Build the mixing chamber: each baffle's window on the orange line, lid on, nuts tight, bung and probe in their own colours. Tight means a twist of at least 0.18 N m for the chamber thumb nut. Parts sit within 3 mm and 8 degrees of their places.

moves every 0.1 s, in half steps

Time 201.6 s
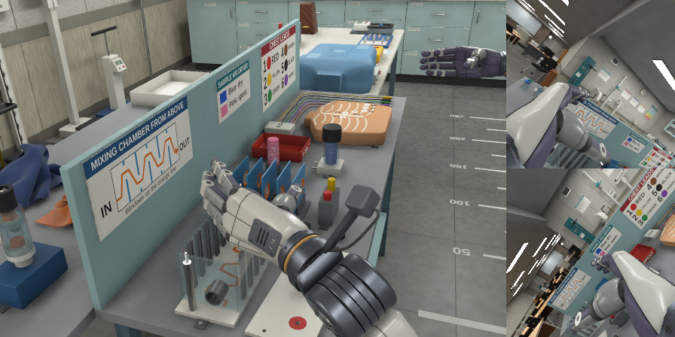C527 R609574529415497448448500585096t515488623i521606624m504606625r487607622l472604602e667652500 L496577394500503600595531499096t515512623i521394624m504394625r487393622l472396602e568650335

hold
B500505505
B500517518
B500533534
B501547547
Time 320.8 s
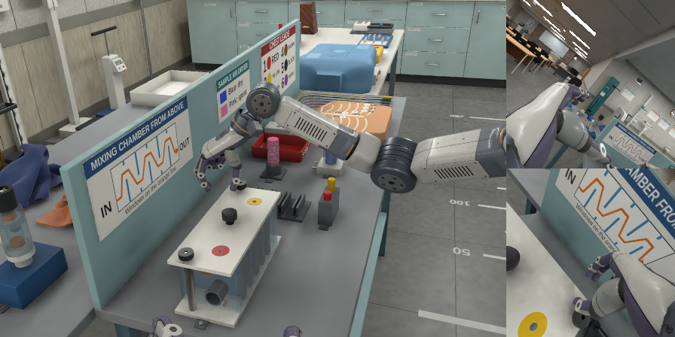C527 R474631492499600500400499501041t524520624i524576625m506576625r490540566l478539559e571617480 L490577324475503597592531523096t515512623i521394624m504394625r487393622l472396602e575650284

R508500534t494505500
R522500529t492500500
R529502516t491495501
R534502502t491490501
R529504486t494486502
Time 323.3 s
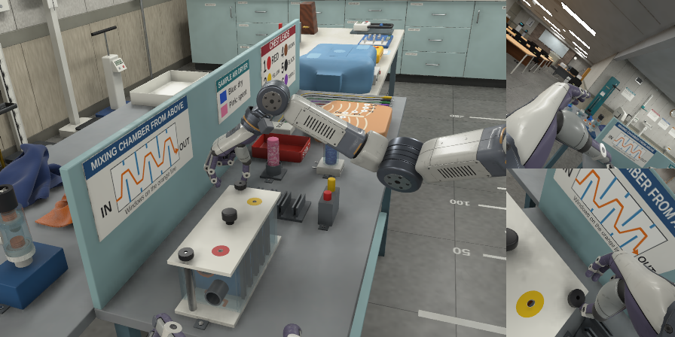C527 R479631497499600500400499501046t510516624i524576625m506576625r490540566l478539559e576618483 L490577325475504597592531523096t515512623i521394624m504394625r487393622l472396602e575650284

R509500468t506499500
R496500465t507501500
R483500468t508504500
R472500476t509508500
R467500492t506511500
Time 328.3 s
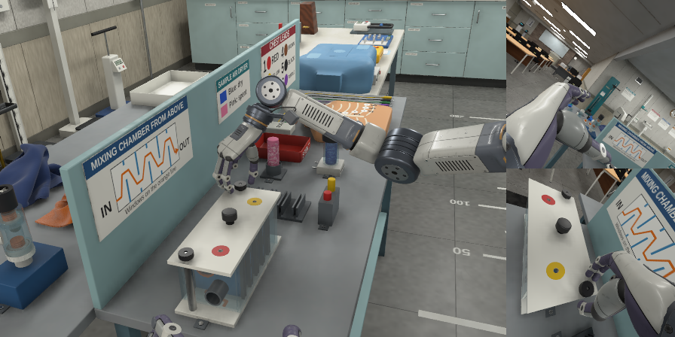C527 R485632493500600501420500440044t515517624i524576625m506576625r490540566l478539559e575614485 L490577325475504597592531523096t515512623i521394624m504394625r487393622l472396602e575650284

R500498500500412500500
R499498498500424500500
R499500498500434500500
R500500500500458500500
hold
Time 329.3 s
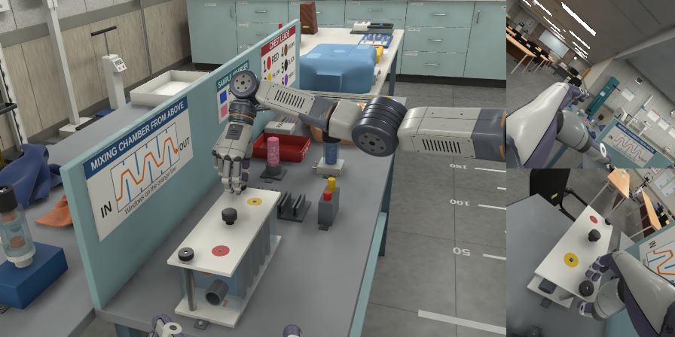C527 R485631493499600500463500407044t515517625i524576625m506576625r490540566l478539559e560594479 L490577325475503597592531523096t515512623i521394624m504394625r487393622l472396602e575650284

R503504498
Rt500506500i500496500m500496500
R501502502500502500500t500505500i500496501m500496501
Rt500505500i500496501m500496501
R500500500500504500500t500505500i500495500m500495500
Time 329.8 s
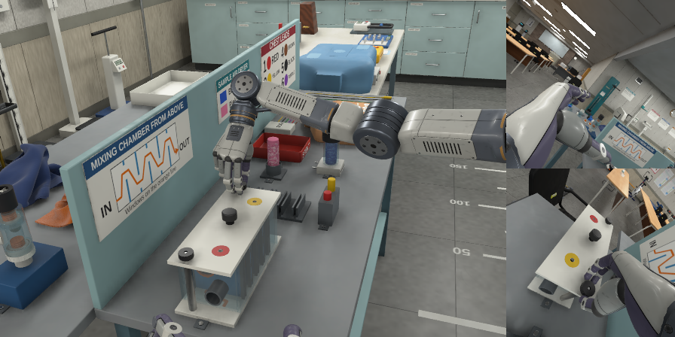C527 R485632493499600500462500407028t515526625i524569626m506569626r490540566l478539559e561596480 L490577325475503597592531523096t515512623i521394624m504394625r487393622l472396602e575650284

R500500500500504500500t500505500i500493500m500494500
R500500500500506500500t500500499i500493500m500494500
R500500500500506500500t500499500i500493500m500495500
R500500500500510500500t501508498i500496498m500497498
R501500502500516500500t502521495i499493497m500494497r500500498l501501498
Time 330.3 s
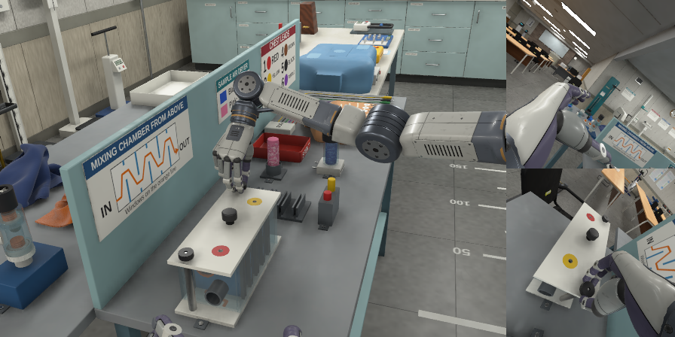C527 R485632493499600500456500410022t514527624i524563626m506563625r490540566l478539559e563598481 L490577324475503597592531523096t515512623i521394624m504394625r487393622l472396602e575650284

R501500502500524500500t504531489i498488495m499489494r500500497
R500500500500538500500t505531488i497486495m499487494r500500497l501500497
R499500498500550500500i497485495m499485494r500500497l500500498
R499498498498558501500r500500497l500500498
R499498498498560501500r500500497l500500498
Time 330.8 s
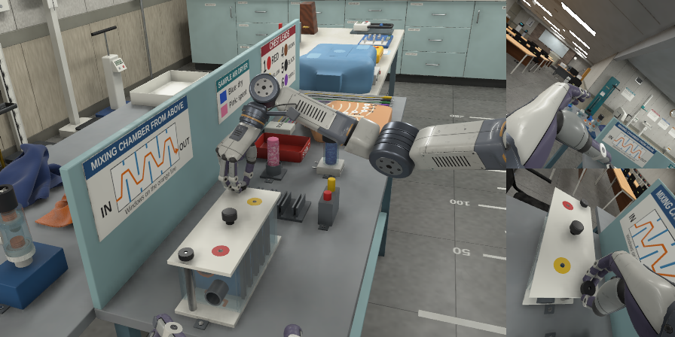C527 R486632493499600500425499433019t513529624i524563625m505564625r490540561l479540555e571610484 L490577325475503597592531523096t515512623i521394624m504394625r487393622l472396602e575650284

R500500500500560500500r500500497l501501498
R498500501500560500500
R498500501500560500500t509530488m500485493r500501497l500501498
R498500501500558500500
R498500501500546500500
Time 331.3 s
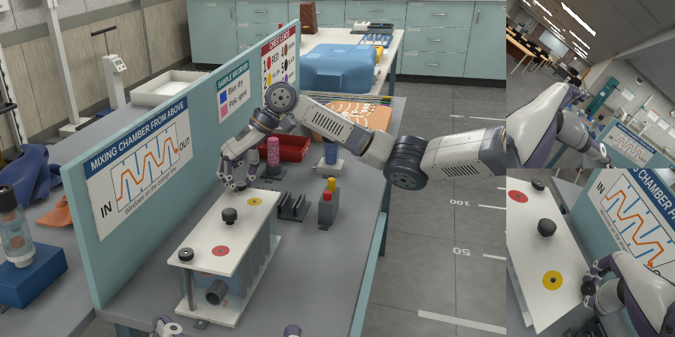C527 R486632493499600500403499477019t510530624i525562625m506564625r491541557l479541552e580619486 L490577324475503597592531523096t515512623i521394624m504394625r487393622l472396602e575650284

R498498501498532501500t511530489r499501499l500501498
R498500501500522500500
R500498500500520500500t513530488i497485494r500501499
R500500500500520500500
R498500501500520500500t514530488r500502499
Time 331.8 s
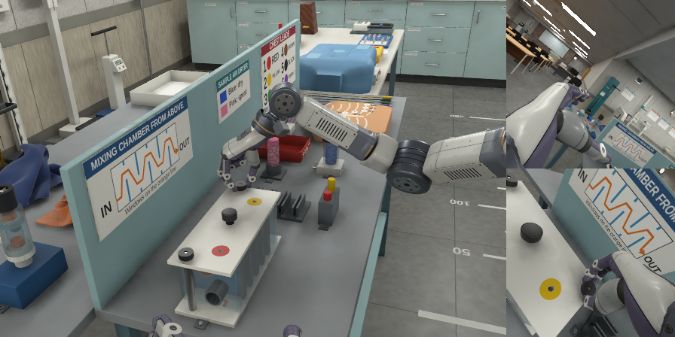C527 R486632493499600500400499496018t511530624i525561625m506564625r490542556l478542551e582621486 L490577325475503597592531523096t515512623i521394624m504394625r487393622l472396602e575650284

R498498501500514500500
hold
hold
R500500503499518498500t514531488i496486495
R500500503499534498500
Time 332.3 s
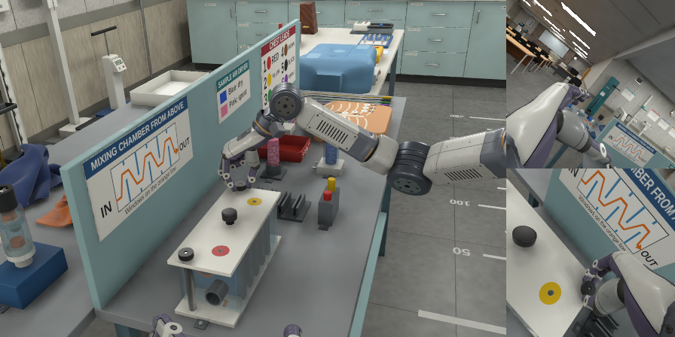C527 R486632493499600499400499507018t512529624i525561625m506564625r490543556l478542551e582622485 L490577325475503597592531523096t515512623i521394624m504394625r487393622l472396602e575650284

R500500503500544500500e494514485
R500500503500542500500
R500500503500528500500
Rt514531487
hold
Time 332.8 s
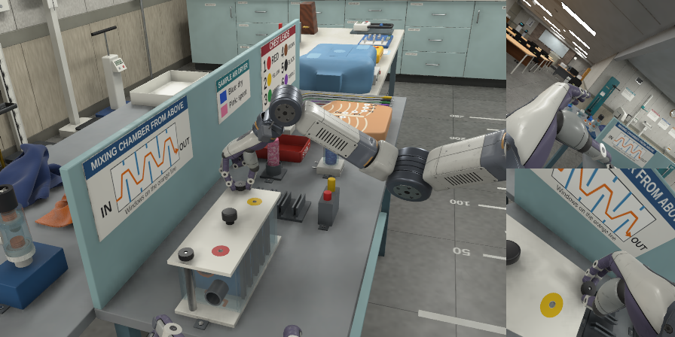C527 R485632493499600500404499529018t512529624i524561625m506564625r490543556l478542551e581624483 L490577324475503597592531523096t515512623i521394624m504394625r487393622l472396602e575650284

hold
R500498503t508516496i498493498m500492497
Rt499500500i500499500m500499500
R501496504t500498500i500502500m500502500
R502492503t501496500i500504500m500504500
R504472502t502491500i500511500m500510500r500499502l500499501
R508454501t503492500i500511500m500507500r500497503l501497503
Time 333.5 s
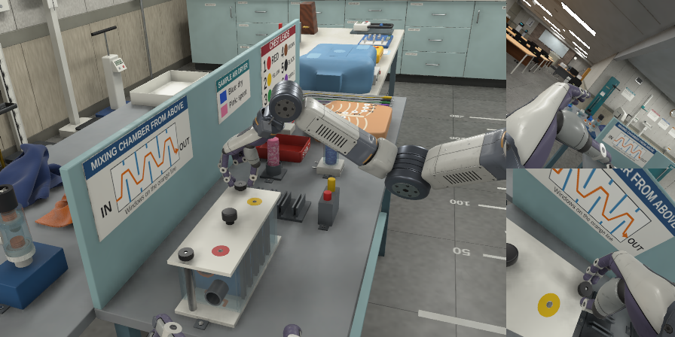C527 R486628493499600500405499530034t512522625i525569626m506572626r490542557l478541551e580623483 L490577325475503597592531523096t515512623i521394624m504394625r487393622l472396602e575650285

R536456508502498499500t502496500i499508500r500499505l500499504
R568476517502494499500t502500500i499502500r500499504l500499503
R591504525499484498500l500499505
R596526525499474498500r500500502
R599538526499468498500r500500502l501500504
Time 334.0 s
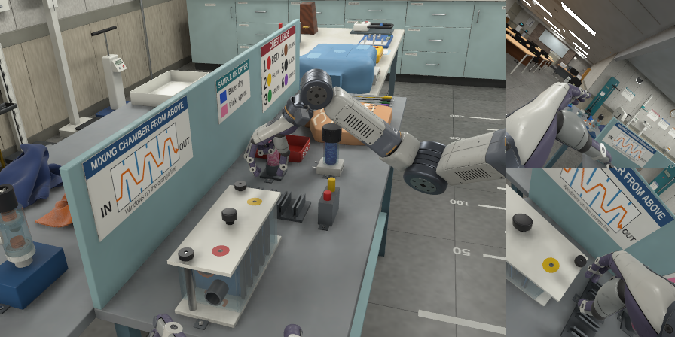C527 R502626497499600500402499521039t515520624i524574626m506573626r490541562l478539558e593625490 L490577325475503597592531523096t515512623i521394624m504394625r487393622l472396602e575650284

R598540524500468500500r500500502
R599540526500468500500r500500502
R596538525500468497500r500500502
R596538525500470497500r500500502e585520497
R592538523499472498500e576524488
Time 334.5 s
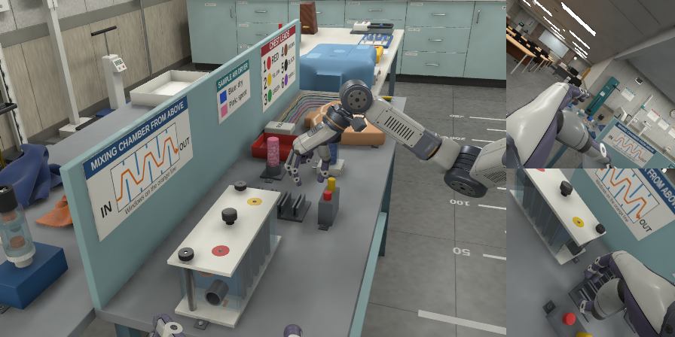C527 R529637504500600501400500490039t515520624i524574626m506573626r490541565l479539560e619630494 L490577325475503597592531523096t515512623i521394624m504394625r487393622l472396602e575649284

R574532519499480498500
R554522515
R528510507502496499500
R510504503
hold
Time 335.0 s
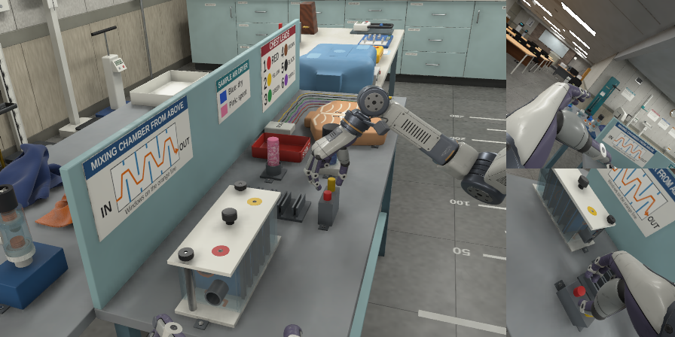C527 R539640507500600501401500483039t515520624i524574626m506573626r490541566l479539560e629633491 L490577325475503597592531523096t515512623i521394624m504394625r487393622l472396602e575650284

hold
hold
Re488510491
Re470528477
Re456540465
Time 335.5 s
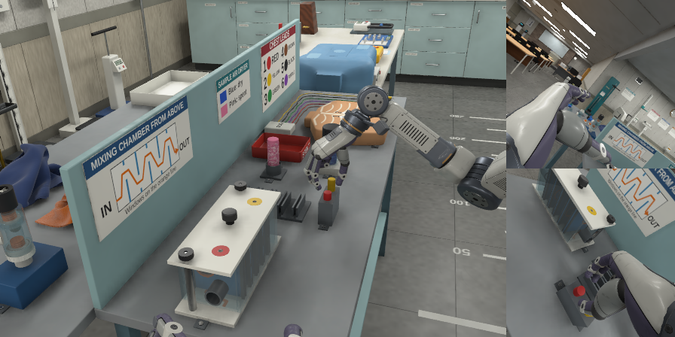C527 R539640507500600501401500483039t515520624i524574626m506573626r490541566l479539560e626635489 L490577325475503597592531523096t515512623i521394624m504394625r487393622l472396602e575650285

Re448542461
R499500498e454532465
Re472518479
hold
hold
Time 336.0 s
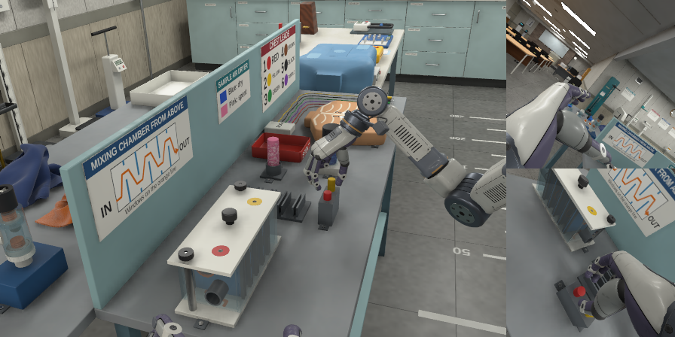C527 R538640507500600501401500483039t515520624i524574626m506573626r490541566l479539560e617642483 L490577325475503597592531523096t515512623i521394624m504394625r487393622l472396602e575650284

R500518500497500500500t500503500i500497500m500497500
R500534500t500505500i500494500m500495500
R501538502t500505500i500494500m500495500
R500526503t500505500i500494500m500494500
R500514500t500505500i500494500m500495500
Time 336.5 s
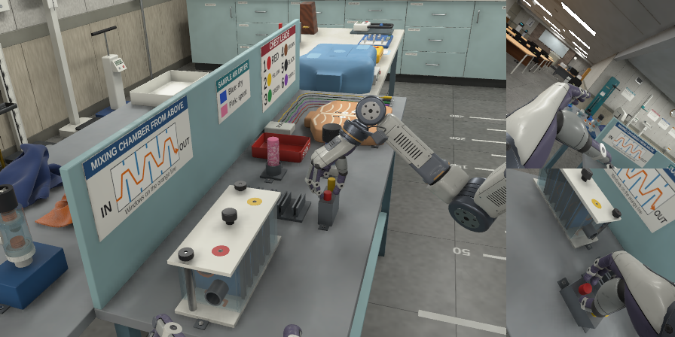C527 R539647507500600499401500483025t515526625i524566626m506566626r490541566l479539560e619644481 L490577325475503597592531523096t515512623i521394624m504394625r487393622l472396602e575650284

Rt500504500i500494500m500494500
R500500500t500505500i500494500m500494500
Rt500505500i500494500m500494500
Rt500505500i500494500m500494500
Rt500502499i499498499m500499499
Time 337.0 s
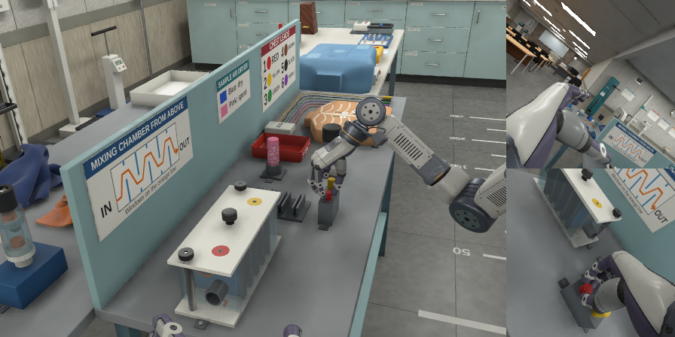C527 R538647507500600500401500483013t515531625i525559626m506559626r490541566l479539560e619644480 L490577325475503597592531523096t515512623i521394624m504394625r487393622l472396602e575650284

Rt501509497i499496498m500496498r500500499l500500499
Rt502517494i498493497m500493496r500500497l500500497
Rt502521493i498490497m500491496
R500486500i498490496r500500497l501500497
R500458500i498489496m499490496r500500497l501501498
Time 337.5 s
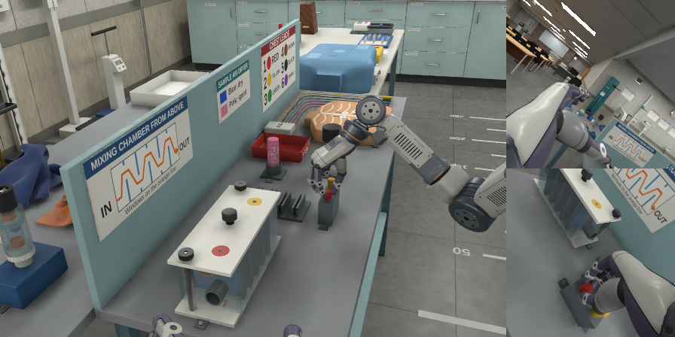C527 R539645507500600500401500483011t515533624i524558625m506559625r490541562l479539556e619644481 L490577325475503597592531523096t515512623i521394624m504394625r487393622l472396602e575650284

R489432488l501501498e485468534
R472420466500496500500r500500497l500500498e483452548
R452432443500492500500e483444550
R436454425500488500500r500501497l500500498e468456534
R428472417500488500500
